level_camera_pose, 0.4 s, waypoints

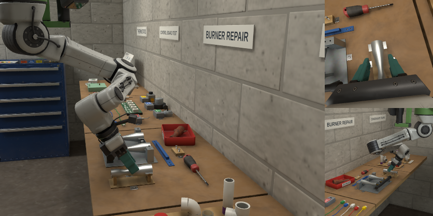R -94 422 976, 51 85 14, 25 0 -97, 52. Base. Camera 481, 0 23 97, 100 -1 0
R476606494551585514525500403052 B500500500

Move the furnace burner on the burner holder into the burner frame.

R477611494551585513525500403052
